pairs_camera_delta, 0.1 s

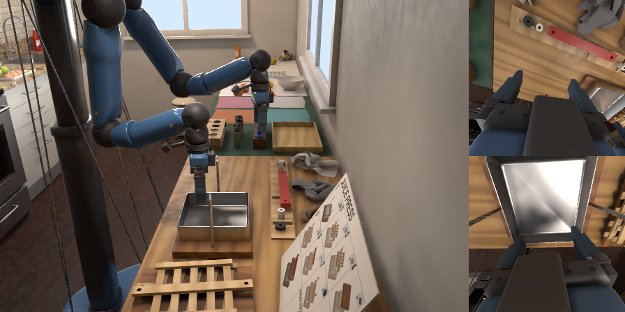R -98 97 1212, 2 92 39, 10 39 -92, 94. L 92 -116 1497, 3 92 40, 10 39 -91, 94. Base. Camera 709, -3 -92 -40

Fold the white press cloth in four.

R: position x=-2 y=-1 z=+1 rotation rx=-0.1 ry=+0.1 rz=-0.1 | L: position x=-2 y=-1 z=+1 rotation rx=-0.1 ry=+0.1 rz=-0.1 | base forward=+19 left=-10 turn_left=+1.8
